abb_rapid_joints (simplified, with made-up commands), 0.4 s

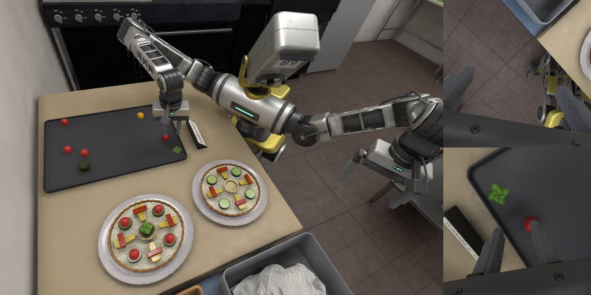R joints 137 47 -111 123 -55 89 26, 314 -170 63, -3 -3 -100, 68 -73 0, 35. L joints 11 132 14 89 135 -112 9, 292 413 235, 0 0 -100, 0 -100 0, 110. Torso joints 247. Base. Camera 772 232 675, -61 -27 -74, -54 83 14
T_ROB_R: MoveAbsJ [137.2,46.8,-110.6,122.9,-54.6,89.4,26.3], v10, fine, tool0;
T_ROB_R: g_MoveTo 35.0;
T_ROB_L: MoveAbsJ [11.1,132.0,13.7,89.0,134.5,-111.7,9.1], v10, fine, tool0;
T_ROB_L: g_MoveTo 110.0;
Set_torso [247.0];
Set_base [0.0,0.0,0.0];

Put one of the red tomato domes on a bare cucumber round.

T_ROB_R: MoveAbsJ [138.0,54.6,-113.4,126.9,-58.7,89.0,24.2], v100, fine, tool0;
T_ROB_L: MoveAbsJ [11.1,132.0,13.7,89.1,134.4,-111.6,9.2], v10, fine, tool0;
Set_base [0.1,-0.2,0.0];
